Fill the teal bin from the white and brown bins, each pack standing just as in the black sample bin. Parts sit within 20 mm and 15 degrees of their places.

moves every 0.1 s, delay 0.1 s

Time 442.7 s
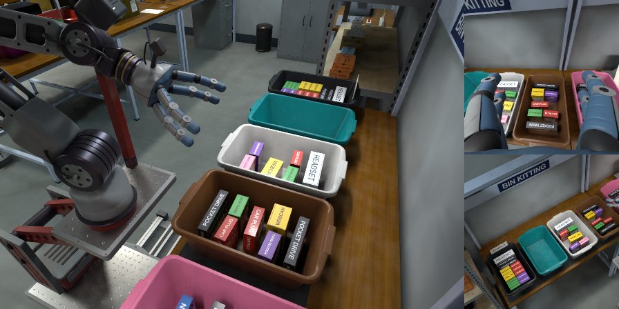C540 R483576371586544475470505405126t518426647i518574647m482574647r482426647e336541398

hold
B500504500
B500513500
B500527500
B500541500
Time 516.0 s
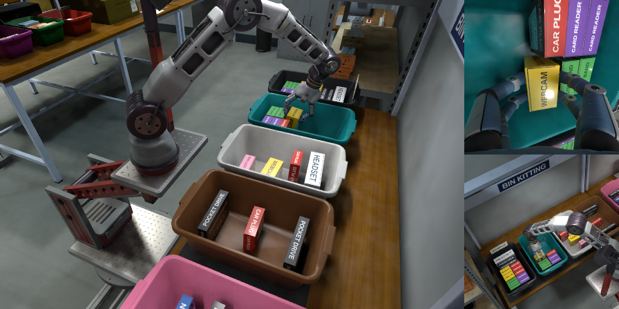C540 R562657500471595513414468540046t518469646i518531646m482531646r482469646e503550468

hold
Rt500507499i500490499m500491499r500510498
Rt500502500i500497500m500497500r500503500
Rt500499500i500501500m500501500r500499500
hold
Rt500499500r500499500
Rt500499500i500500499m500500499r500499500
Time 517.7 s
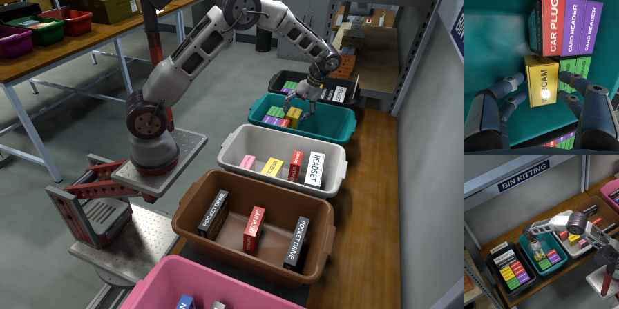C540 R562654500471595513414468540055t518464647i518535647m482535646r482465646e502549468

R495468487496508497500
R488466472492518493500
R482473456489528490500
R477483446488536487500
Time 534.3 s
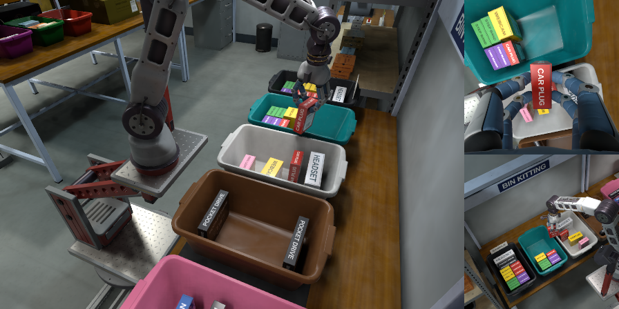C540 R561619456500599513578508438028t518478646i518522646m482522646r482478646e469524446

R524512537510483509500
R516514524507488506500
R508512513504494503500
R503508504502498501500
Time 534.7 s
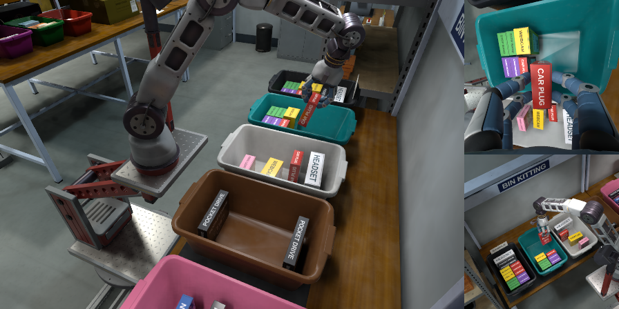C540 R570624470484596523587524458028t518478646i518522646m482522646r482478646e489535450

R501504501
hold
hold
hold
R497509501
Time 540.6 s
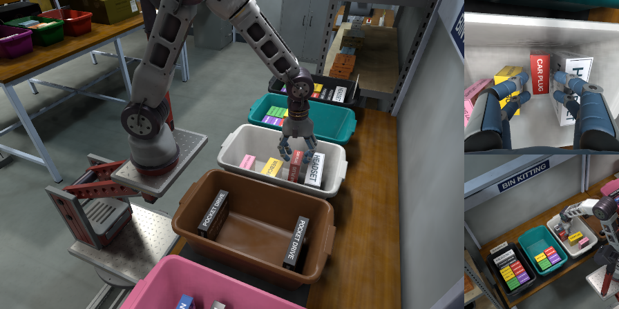C540 R551654429511599495593488465040t518472646i518528647m482528646r482472647e474527440

R500513500
R500508500
hold
Rm500500501
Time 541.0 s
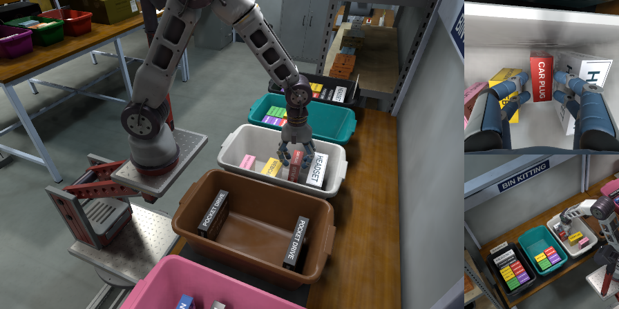C540 R550658429511599495593488465040t518472646i518528647m482528646r482472647e478528440

hold
Rt500501500i500498500m500499500r500502500
Rt500504500i500495500m500496500r500505500
Rm500494500
Rt500504500i500495500r500505500
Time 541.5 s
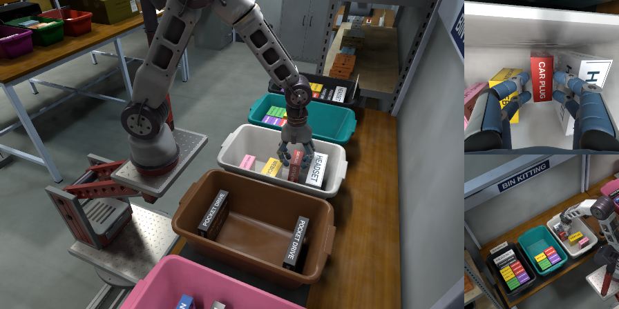C540 R550658429511599495593488465036t518474646i518526647m482526647r482474646e478528440

Rt500504500i500495500m500495500r500505500
Rt500504500m500499500r500501500
Rt500501500i500497499m500496499r500503499
Rt500504498i500491497m500490497r500508497
Rt500508497i500486495m500485495r500514496
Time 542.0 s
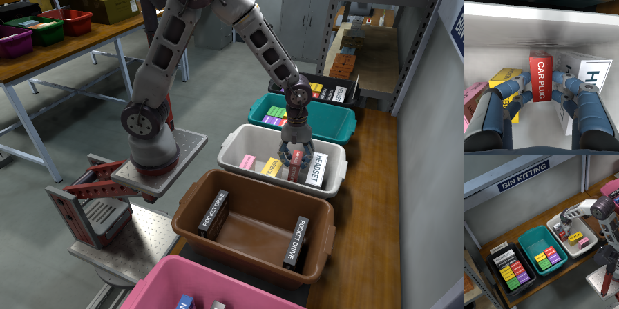C540 R550658429511599495593488465030t518477647i518523647m482524647r482476647e478528440

Rt500509497
R500498500r500514496
R500489500
R500478500
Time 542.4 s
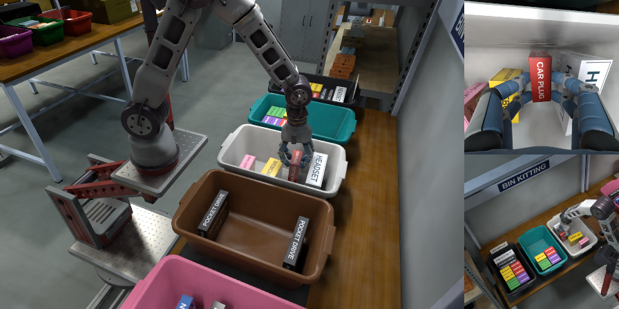C540 R550658429511599495593488465028t518477646i518521646m482521646r482477646e478528440

R500462500
R501449500
R501439501500500499500
R503437503
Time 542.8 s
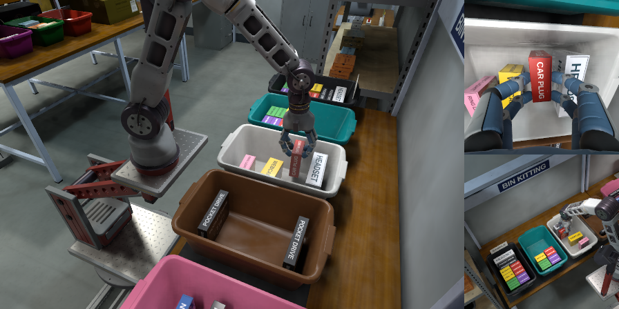C540 R550644429511599495593488465028t518477646i518521646m482521646r482477646e469524441

R508439512501501497500
R515447522502501494500
R524464535503502492500
R532482544504502494500
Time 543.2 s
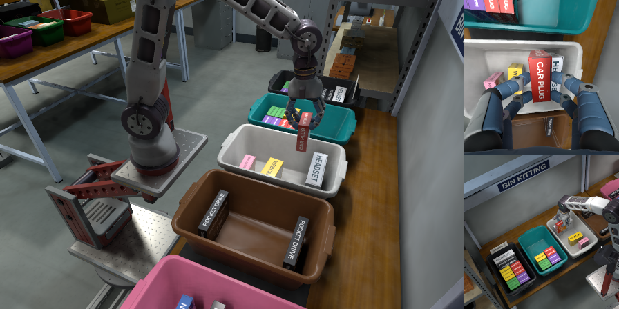C540 R554620434516599496592484464028t518477646i518521646m482521646r482477646e457520443

R537496551505503503500
R538502551505503514500
R537512546505502522500
R531520539504502524500
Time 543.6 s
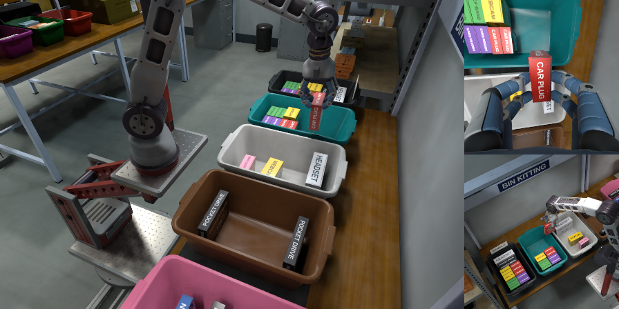C540 R568615453512599501591490460028t518477646i518521646m482521646r482477646e470525448

R520523525503501518500
R510521512502500509500
R503513503
R501508501
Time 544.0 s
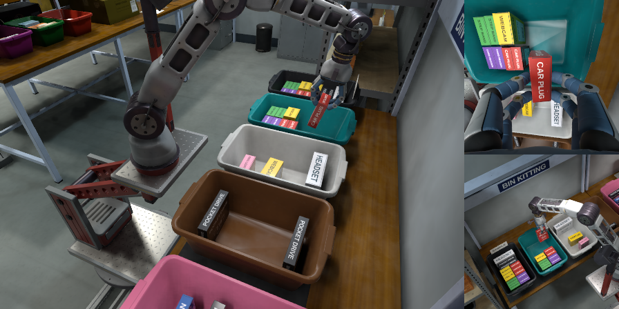C540 R576624464487599506590514458028t518477646i518521646m482521646r482477646e493538452

hold
R500501499
hold
hold
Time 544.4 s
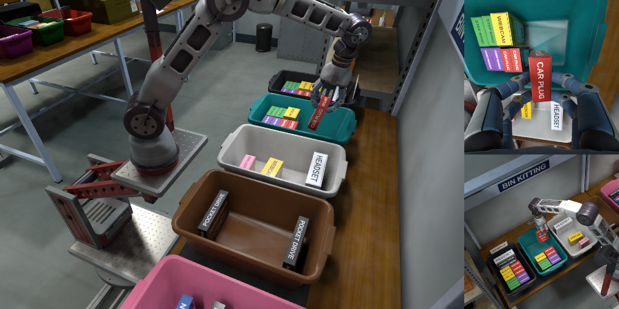C540 R577626465487599506590515459028t518477646i518521646m482521646r482477646e494539452

hold
R497508502
R494518504500501501500
R490529506
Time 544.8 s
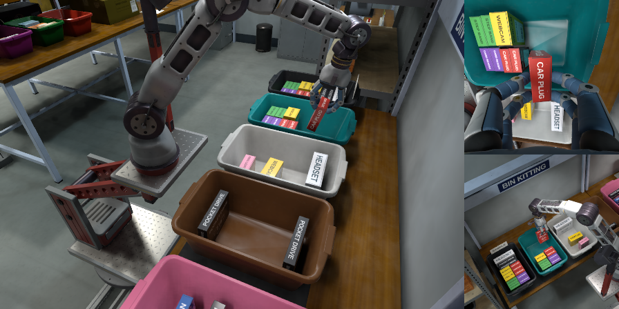C540 R576628465487599506590515458028t518477646i518521646m482521646r482477646e494539452

R488536507
R487539507
R488538507500501500500
R490536506
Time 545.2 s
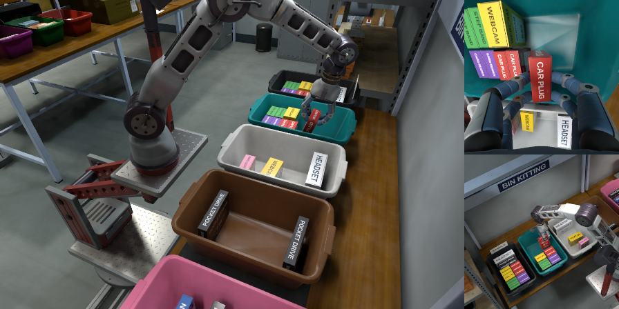C540 R571643468486599506589515458028t518477646i518521646m482521646r482477646e495540454

R493534505
R495527503
R496519502
R498512501
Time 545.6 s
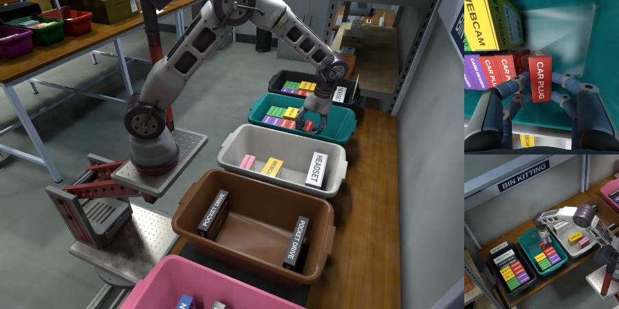C540 R568655469486599506589515457028t518477646i518521646m482521646r482477646e498542455

R499510501
hold
R499502501
hold
